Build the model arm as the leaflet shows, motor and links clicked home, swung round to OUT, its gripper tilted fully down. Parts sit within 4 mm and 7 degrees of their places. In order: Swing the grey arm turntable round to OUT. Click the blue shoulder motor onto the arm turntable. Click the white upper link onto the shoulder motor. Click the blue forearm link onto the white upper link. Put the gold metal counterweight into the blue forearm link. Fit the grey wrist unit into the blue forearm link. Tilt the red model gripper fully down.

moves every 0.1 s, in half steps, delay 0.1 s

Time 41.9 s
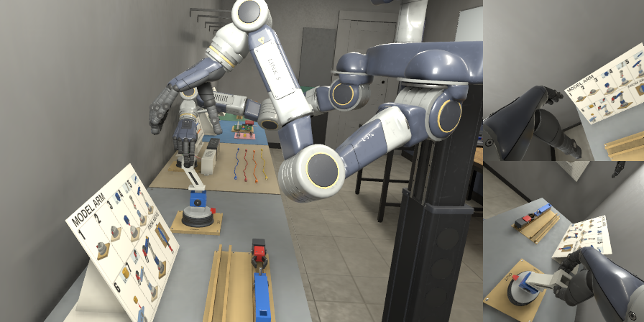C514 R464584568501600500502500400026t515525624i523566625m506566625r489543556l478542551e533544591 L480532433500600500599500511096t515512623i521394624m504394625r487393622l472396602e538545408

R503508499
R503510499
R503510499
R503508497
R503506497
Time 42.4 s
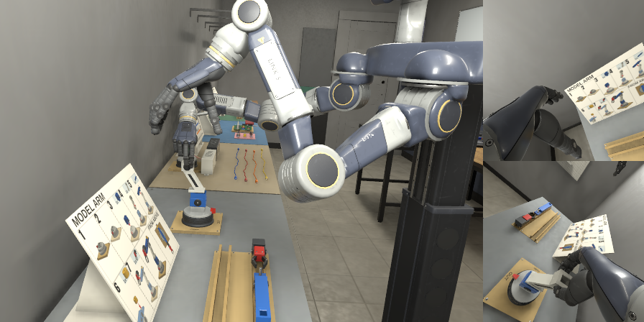C514 R463587568501600500502500400026t515525624i523566625m506566625r489543556l478542551e534545591 L480532433500600500599500511096t515512623i521394624m504394625r487393622l472396602e538545408

R504506500
R503508499
hold
hold
R501504498
R503498499i499486496m499486495
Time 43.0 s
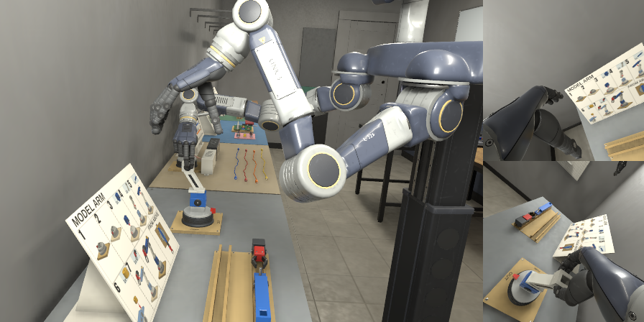C514 R464587568501600500502500400026t515525624i523566625m506566625r489543556l478542551e533545591 L480532433500600500599500511096t515512623i521394624m504394625r487393622l472396602e538545408

R503496499
R501494498
hold
hold
R502494496500500500500t501515497i499493498m500493498
Rt500501500i499500500m500499500
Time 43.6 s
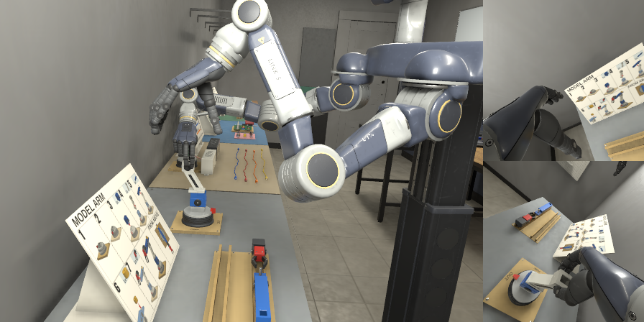C514 R464587568502600500502500400027t515524624i523566625m506566626r489543556l478542551e533545591 L480532433500600500599500511096t515512623i521394624m504394625r487393622l472396602e538545408

Rt500499500i500502500m500502500
R503496499t500498500i500503500m500503500
Rt500497500i500504500m500504500
Rt500494499i500508500m500509499r500499502l500499501
Rt500491499i500510500m500511499r500500504l501498505
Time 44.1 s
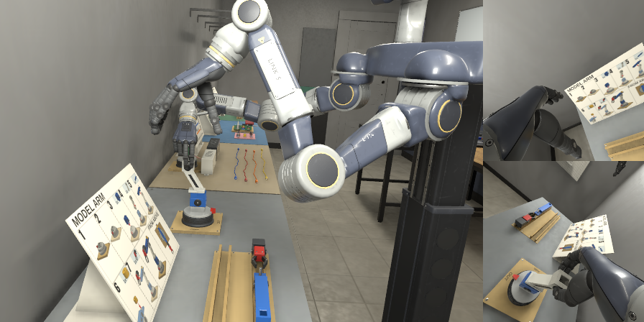C514 R463586568502600500502500400037t515520625i523572625m506572626r489543557l478541551e533545591 L480532433500600500599500511096t515512623i521394624m504394625r487393622l472396602e538545408

Rt500494500r500498506l500499504
Rm500504500r500499503l501498504
Rr500500502l501499504
R504486495t500501500r500500502l501499504
R508466492500502500500l500501503
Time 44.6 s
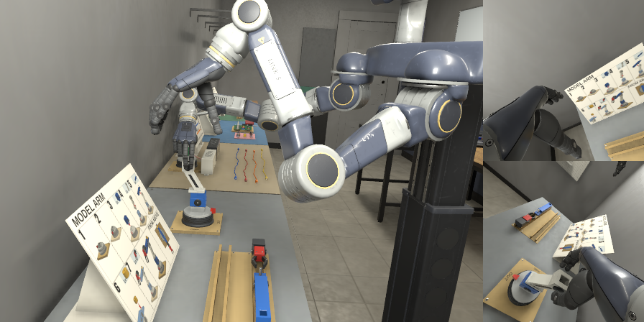C514 R464586568502600500502500400051t515514625i523579625m506580625r490542562l479539557e533545591 L480532433500600500599500511096t515512623i521394624m504394625r487393622l472396602e538545408

R518454477500508500500r500500502l500500501
R536458457500518500500r500500502l500500501e534522523
R553476438500524500500e547542522
R561498428500528500500r500499501e554558512
R564514423500530500500r500499501e554566501
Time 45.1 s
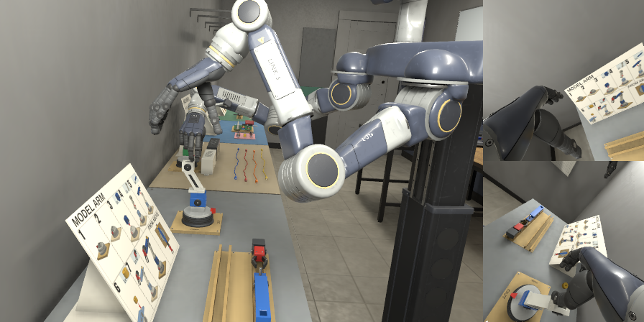C514 R474578555502600500485501401050t515514624i523579625m506580625r490541565l478539560e543553596 L480532433500600500599500511096t515512623i521394624m504394625r487393622l472396602e538545408

R564520421500530500500e553564494
R565522419500530500500e551560487
R564524421500530500500e547556481
R565524424498530499500e545554476
R565522424498530499500e543552471
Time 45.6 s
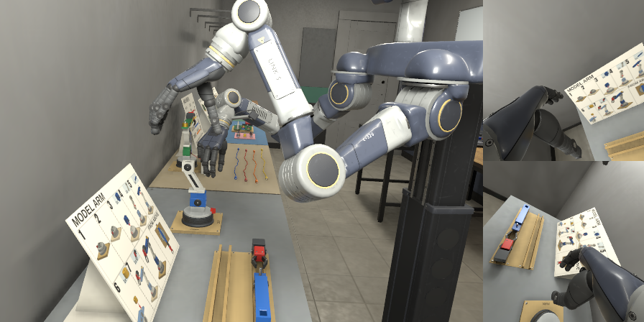C514 R491585534501600500458501409050t515514624i523579625m506580625r490540566l478539560e558570592 L480532433500600500599500511096t515512623i521394624m504394625r487393622l472396602e538545408

R564522421500530500500e537548466
R561524419500530500500e533546460
R554526419500532500500e527542453
R549526417500534500500e520538450
R543526416499534502500
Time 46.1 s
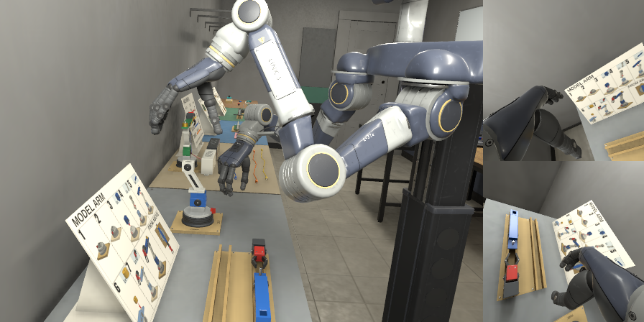C514 R507592512501600500433501426050t515514624i523579625m506580625r490540566l478539560e566582581 L480532433500600500599500511096t515512623i521394624m504394625r487393622l472396602e538545408

R534526417499534502500
R527526418502534501500
R522528418502536501500
R520528419500536500500
R517528420499536502500
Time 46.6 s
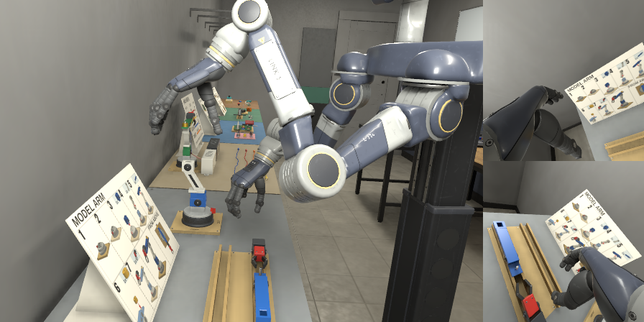C514 R514599490501600500412501452050t515514624i523579625m506580625r490540566l478539560e563587565 L480532433500600500599500511096t515512623i521394624m504394625r487393622l472396602e538545408

R517528420499534502500e450492444
R520528419499534502500e444486437
R520534419499536502500
R522542418500534500500
R523550425500530500500
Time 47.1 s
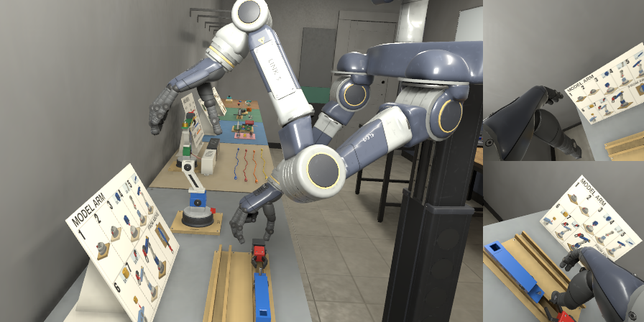C514 R519609468500600500401500483050t515514624i523579625m506580625r490540566l478539560e551584546 L480532433500600500599500511096t515512623i521394624m504394625r487393622l472396602e538545408

R522554438497526501500
R520550454497520501500
R517542470499514502500
R512528483500508500500
hold
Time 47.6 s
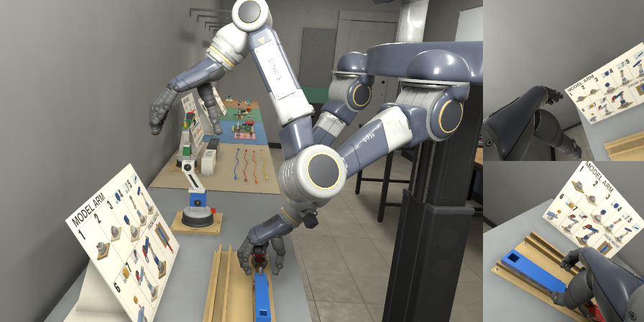C514 R523621456500600500400500500050t515514624i523579625m506580625r490540566l478539560e551583533 L480532433500600500599500511096t515512623i521394624m504394625r487393622l472396602e538545408

hold
hold
hold
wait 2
R502500505
hold
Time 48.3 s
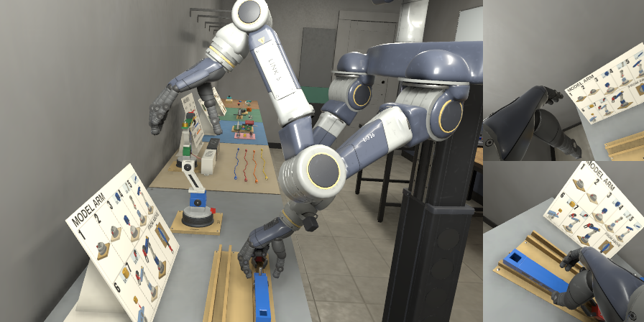C514 R523621456500600500400500500050t515514624i523579625m506580625r490540566l478539560e551583534 L480532433500600500599500511096t515512623i521394624m504394625r487393622l472396602e538545408

R501498503
hold
R502500501
R502512501
R502524501e500500504
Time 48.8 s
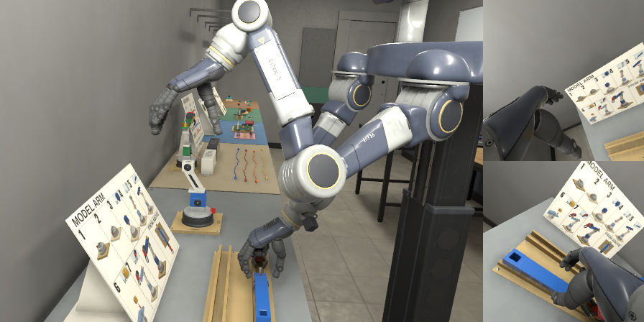C514 R523622456500600500400500500050t515514624i523579625m506580625r490540566l478539560e551583534 L480532433500600500599500511096t515512623i521394624m504394625r487393622l472396602e538545408

R502534501e502502505
R501538503497500501500e506504507
R501530503e507504505
R501520503
R502508501500500500500
